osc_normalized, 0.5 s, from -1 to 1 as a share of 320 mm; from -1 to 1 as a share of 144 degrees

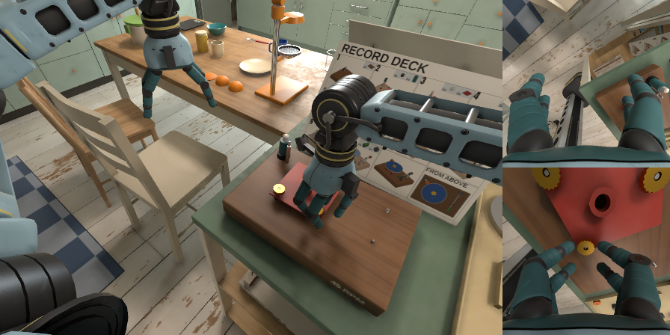R 432 38 90, -6 -9 -99, 82 -57 0, 31, tips 19 -24 131, 19 24 131, -19 24 131, -19 -24 131. L 468 380 214, -1 1 -100, 71 -70 -1, 112, tips 19 66 131, 19 -66 131, -19 -66 131, -19 66 131. Base. Camera 126 38 491, 62 31 -72, 45 -89 0

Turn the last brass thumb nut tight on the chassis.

[0.030, -0.017, -0.021, -0.033, 0.004, 0.276, 0.44, 0.000, 0.000, 0.000, 0.000, 0.000, 0.000, 0.000, 0.000, 0.000, 0.000, 0.000, 0.000, 0.000, 0.000, 0.000, 0.000, 0.000, 0.000, -1.00, 0.000, 0.000, 0.000, 0.000, 0.000, 0.000, 0.000, 0.000, 0.000, 0.000, 0.000, 0.000, 0.000, 0.000, 0.000]
